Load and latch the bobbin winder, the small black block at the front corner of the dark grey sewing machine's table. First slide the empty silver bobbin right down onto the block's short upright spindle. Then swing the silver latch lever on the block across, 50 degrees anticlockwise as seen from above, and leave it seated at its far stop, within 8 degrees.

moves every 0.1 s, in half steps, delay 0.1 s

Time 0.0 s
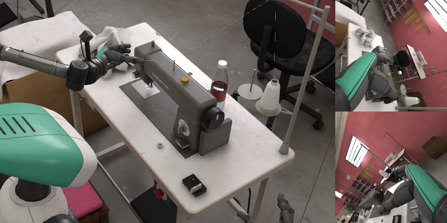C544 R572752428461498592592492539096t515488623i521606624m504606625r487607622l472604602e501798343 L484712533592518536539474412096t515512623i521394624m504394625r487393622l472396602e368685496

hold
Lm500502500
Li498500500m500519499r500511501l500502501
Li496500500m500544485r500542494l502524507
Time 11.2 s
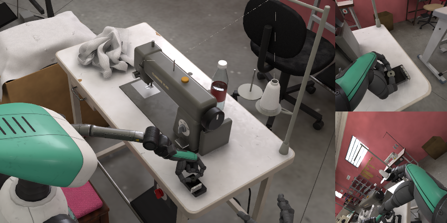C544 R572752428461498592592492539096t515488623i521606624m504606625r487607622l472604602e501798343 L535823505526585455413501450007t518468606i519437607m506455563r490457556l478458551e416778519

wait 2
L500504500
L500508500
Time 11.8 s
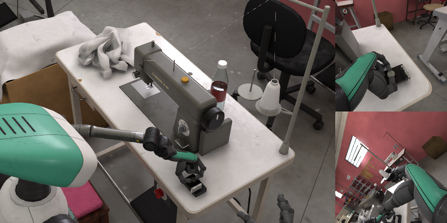C544 R572752428461498592592492539096t515488623i521606624m504606625r487607622l472604602e501798343 L535825505526585455413501450007t518468606i519437607m506455563r490457556l478458551e416779519

hold
hold
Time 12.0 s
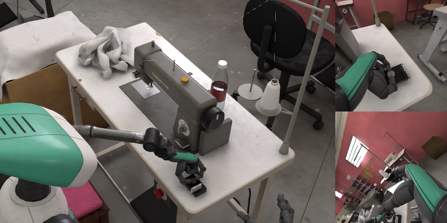C544 R572752428461498592592492539096t515488623i521606624m504606625r487607622l472604602e501798343 L535825505526585455413501450007t518468606i519437607m506455563r490457556l478458551e416779518

Lt501492497i501508496
Lt500497499i500503499
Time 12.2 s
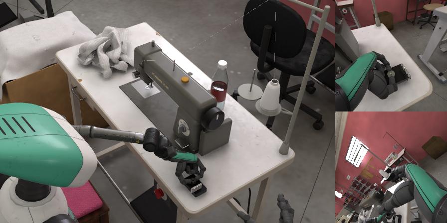C544 R572752428461498592592492539096t515488623i521606624m504606625r487607622l472604602e501798343 L535825505526585455413501450007t518468606i519437607m506455563r490457556l478458551e416779518

Lt500501500i500499500
Lt500502500
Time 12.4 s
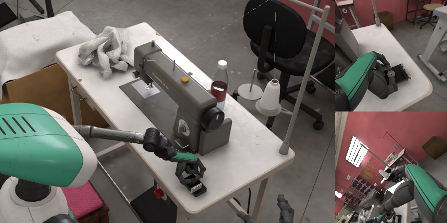C544 R572752428461498592592492539096t515488623i521606624m504606625r487607622l472604602e501798343 L535825505526585455413501450008t518469606i519436608m506455563r490457556l478458551e416779518

Lt500502500i500498500
Lt500503501i500498500
Lt499506501i499494500m500500502r500501501l500501501
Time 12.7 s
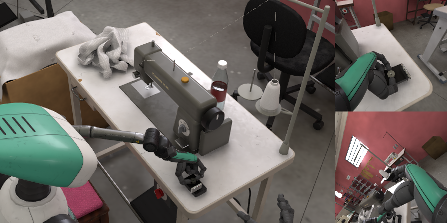C544 R572752428461498592592492539096t515488623i521606624m504606625r487607622l472604602e501798343 L535825505526585455413500450011t518471607i519435608m506455563r490457556l478458551e416779518

Li499495500m500501506r500500503
Lt499504500i499497500m500500506r500501504l500501504
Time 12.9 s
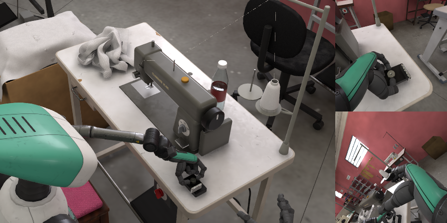C544 R572752428461498592592492539096t515488623i521606624m504606625r487607622l472604602e501798343 L535825505526585455413501450016t517475607i518431608m506456565r490458557l478459551e416779518

Lm500500506r500503504
Lt500501499i499500500m500500505r500502506l501501506
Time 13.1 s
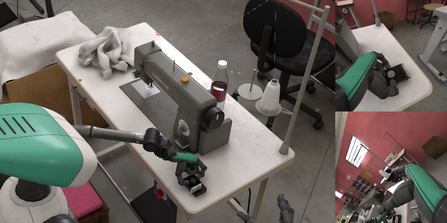C544 R572752428461498592592492539096t515488623i521606624m504606625r487607622l472604602e501798343 L535825505526585455413500450018t517476607i518430608m506456569r490459560l478460554e416779518

Lm500501504
Lm500501503l501501504
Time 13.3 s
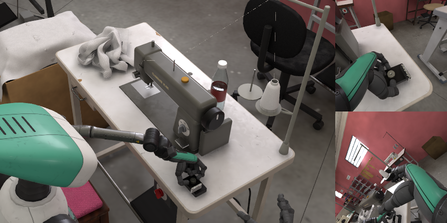C544 R572752428461498592592492539096t515488623i521606624m504606625r487607622l472604602e501798343 L535825505526585455413500450018t517476606i517430608m506456573r490460564l479460557e416779518

Lr500500502
Lt500499500m500500501
hold
L500494500503500497500t500502500i500498500
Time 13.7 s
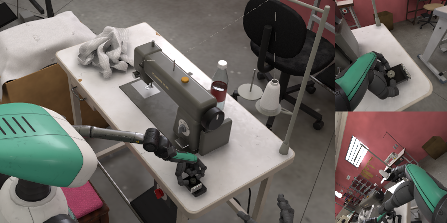C544 R572752428461498592592492539096t515488623i521606624m504606625r487607622l472604602e501798343 L535825505526585455413501450017t517476606i517430608m506457574r490460566l479461559e416779518

L500486500506500492500
L501478496509500486500
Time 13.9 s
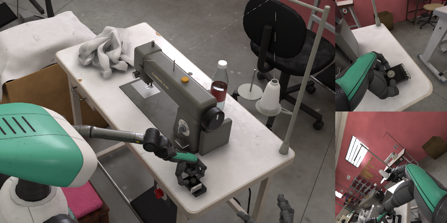C544 R572752428461498592592492539096t515488623i521606624m504606625r487607622l472604602e501798343 L536825505527586456414502450019t517477606i517429608m506457574r490460566l479461559e415779519

L503476490509500484500
L509482484509500484500
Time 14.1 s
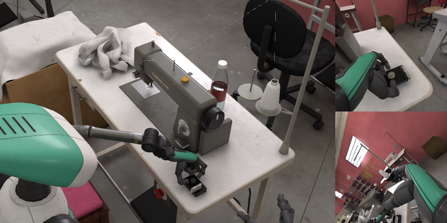C544 R572752428461498592592492539096t515488623i521606624m504606625r487607622l472604602e501798343 L536823505532586459414508450020t517478606i517429608m506457574r490460566l479461559e414779519

L514488480509500486500
L515496476505500491500
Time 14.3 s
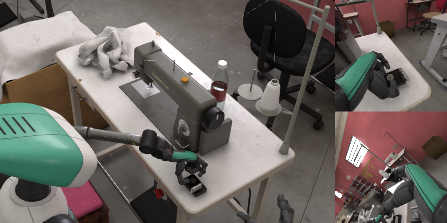C544 R572752428461498592592492539096t515488623i521606624m504606625r487607622l472604602e501798343 L537821504536585462414514450021t517478606i517429608m506457574r490460566l479461559e414781518

L518498476
L518500476
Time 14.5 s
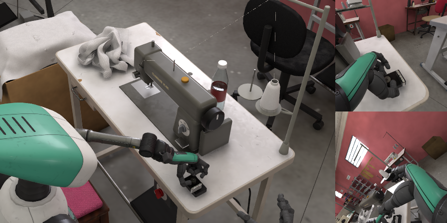C544 R572752428461498592592492539096t515488623i521606624m504606625r487607622l472604602e501798343 L539821501539584463415517451021t517478606i517429608m506457574r490460566l479461559e415782517

L518500476
L515500476
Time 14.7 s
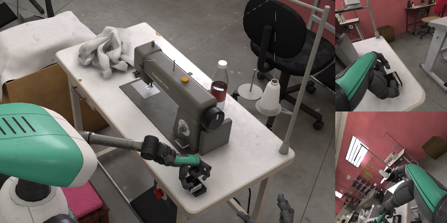C544 R572752428461498592592492539096t515488623i521606624m504606625r487607622l472604602e501798343 L540821499539584463415517451021t517478606i517429608m506457574r490460566l479461559e417783516

L514500478t500500501
L511498483
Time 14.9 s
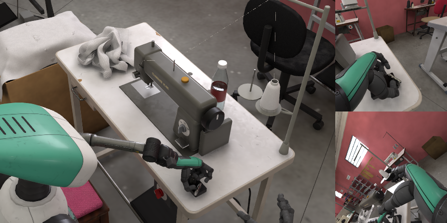C544 R572752428461498592592492539096t515488623i521606624m504606625r487607622l472604602e501798343 L542821496539584463415517451021t517478606i517429608m506457574r490460566l479461559e418783515

L509498486
L506498492
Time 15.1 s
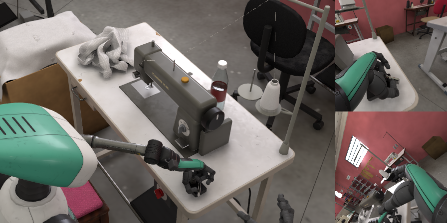C544 R572752428461498592592492539096t515488623i521606624m504606625r487607622l472604602e501798343 L543821495538585463415517451021t516478607i517429608m506457574r490460566l479461559e419784514

L505500494t501499500
Lt502499500
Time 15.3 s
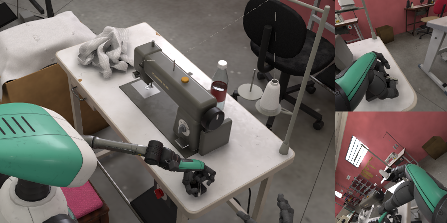C544 R571752428461498592592492539096t515488623i521606624m504606625r487607622l472604602e501798343 L543821495539584463415517451021t515479607i517429608m506457574r490460566l479461559e419784514

hold
hold
L499488504t503502500i500497500
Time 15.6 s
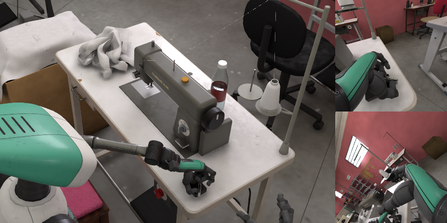C544 R571752428461498592592492539096t515488623i521606624m504606625r487607622l472604602e501798343 L543821494538584463415517451021t515479606i517429608m506457574r490460566l479461559e419784514

L492474512t502505501i499494500
L484462525494500498500t501506500
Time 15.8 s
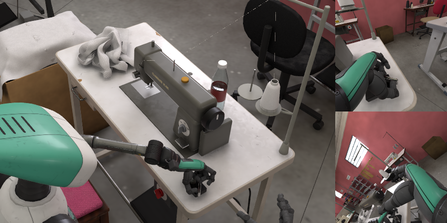C544 R572752428461498592592492539096t515488623i521606624m504606625r487607622l472604602e501798343 L543818495539584463415517451025t517481607i517426608m506457574r490460566l479461559e419783515

L473456538486502498500t499503500
L464454548477504496500
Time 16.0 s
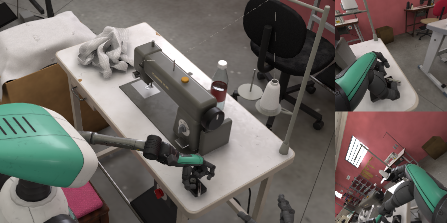C544 R572752428461498592592492539096t515488623i521606624m504606625r487607622l472604602e501798343 L540814498539582459415516450029t517484607i516423608m506457574r490460566l479461559e416780517

L461452556473504495500
R500500500 L457454560471504494500e451472524
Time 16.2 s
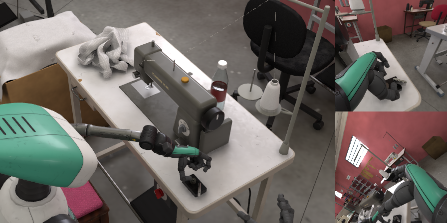C544 R571752428460498592592492539096t515488623i521606624m504606625r487607622l472604602e501798343 L537809504540578451414513450029t516484607i516423608m506457574r490460566l479461559e411777521

L457454560473502495500
L460462553477502496500
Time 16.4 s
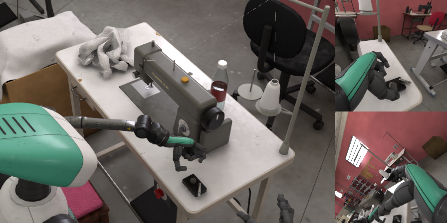C544 R572752428461498592592492539096t515488623i521606624m504606625r487607622l472604602e501798343 L532805509541572444414510450029t516484607i516423608m506457574r490460566l479461559e406774523

L469468542483502496500
L482484524
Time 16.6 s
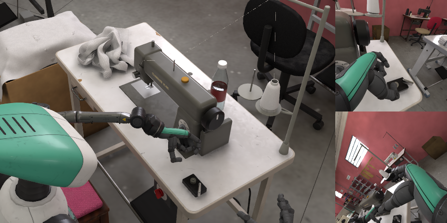C544 R572752428461498592592492539096t515488623i521606624m504606625r487607622l472604602e501798343 L529801514542568439414508450029t516484607i516423608m506457574r490460566l479461559e403773524

hold
hold
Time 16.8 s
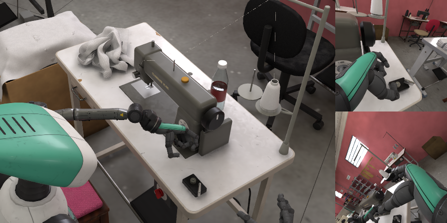C544 R572752428461498592592492539096t515488623i521606624m504606625r487607622l472604602e501798343 L528800515542567438414507450029t516484607i516423608m506457574r490460566l479461559e402772524

hold
hold
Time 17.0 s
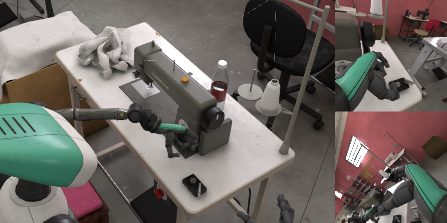C544 R572752428461498592592492539096t515488623i521606624m504606625r487607622l472604602e501798343 L528800515542567438414507450029t516484607i516423608m506457574r490460566l479461559e402773524

L498498499
hold
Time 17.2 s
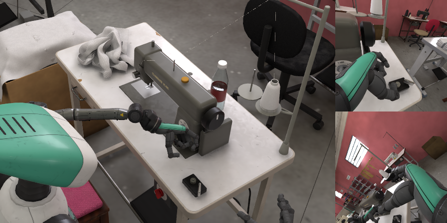C544 R572752428461498592592492539096t515488623i521606624m504606625r487607622l472604602e501798343 L528800515542567438414507450029t516484607i516423608m506457574r490460566l479461559e402773524

hold
L500500500
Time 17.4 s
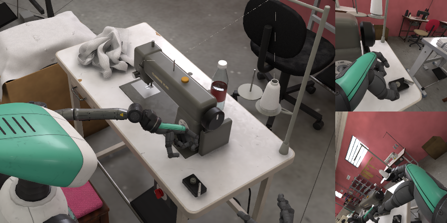C544 R572752428461498592592492539096t515488623i521606624m504606625r487607622l472604602e501798343 L528800515542567438414507450029t516484607i516423608m506457574r490460566l479461559e402772524

hold
hold
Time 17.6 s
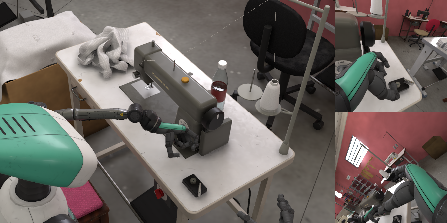C544 R572752428461498592592492539096t515488623i521606624m504606625r487607622l472604602e501798343 L528800515542567438414507450029t516484607i516423608m506457574r490460566l479461559e402772524

done
